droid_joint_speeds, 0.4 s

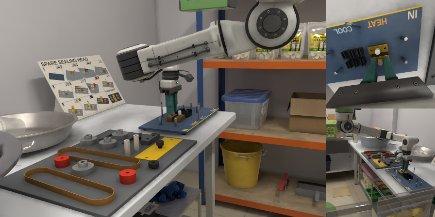R joints -11 76 86 87 -76 -93 -76, 746 -294 62, 0 0 -100, -1 100 0, 22. Torso joints 316. Base. Camera 206 779 348, 46 -86 -23, -88 -47 -4

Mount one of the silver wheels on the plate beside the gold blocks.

[-0.40, 0.06, -0.03, 0.18, -0.08, -0.07, 0.23, 0.76, 0.003, 0.000, 0.000, 0.000]
